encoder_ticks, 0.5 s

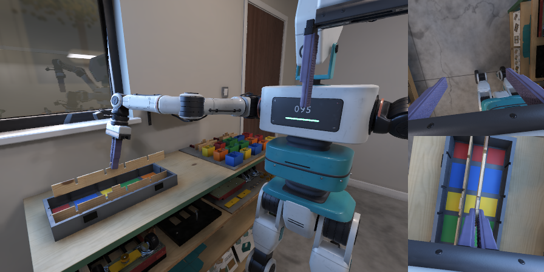R joints 95 6 90 66 -81 -87 -71, 535 -569 136, 25 0 -97, -1 -100 -1, 5. L joints 152 23 -124 79 -36 100 -136, 415 150 413, 0 0 -100, 0 -100 0, 128. Torso joints 384. Base. Camera 793 185 443, -70 -67 -26, -69 73 -2
3129,2114,3070,2794,1130,1054,1241,5,3781,2306,642,2951,1640,3187,502,128,384,0,0,2048

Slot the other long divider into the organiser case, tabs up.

3099,2137,3085,2736,1164,1095,1271,0,3781,2306,642,2951,1640,3188,502,128,385,0,0,2048
